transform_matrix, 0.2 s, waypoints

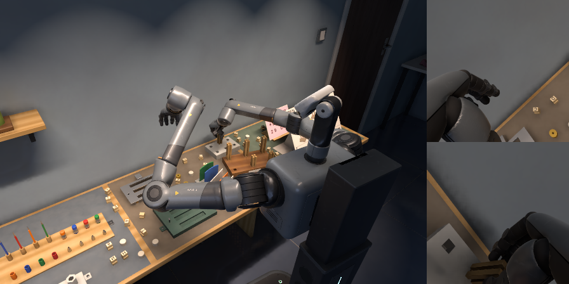R 758 -65 82, 7 -33 -94, 98 19 1, 20, tips 17 25 124, 25 62 125, 6 60 125, -13 40 67. L 565 269 334, 0 0 -100, -100 0 0, 96, tips 17 13 122, 29 -106 123, 6 -107 125, -18 -107 121. Base. Camera -445 654 1012, 71 -41 -57, -48 -88 2
right matrix: -0.180 0.981 0.071 0.758 0.923 0.193 -0.331 -0.065 -0.339 0.005 -0.941 0.082; gripper: 0.020; thumb: 0.017 0.025 0.124; index: 0.025 0.062 0.125; middle: 0.006 0.060 0.125; ring: -0.013 0.040 0.067
left matrix: 0.000 -1.000 0.000 0.565 -1.000 0.000 0.000 0.269 0.000 0.000 -1.000 0.334; gripper: 0.096; thumb: 0.017 0.013 0.122; index: 0.029 -0.106 0.123; middle: 0.006 -0.107 0.125; ring: -0.018 -0.107 0.121
base: 0.000 0.000 0.000

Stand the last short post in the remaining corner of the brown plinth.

right matrix: -0.180 0.981 0.070 0.758 0.923 0.193 -0.331 -0.066 -0.339 0.005 -0.941 0.082; gripper: 0.002; thumb: 0.019 0.053 0.114; index: 0.024 0.049 0.120; middle: 0.006 0.050 0.119; ring: -0.013 0.040 0.064
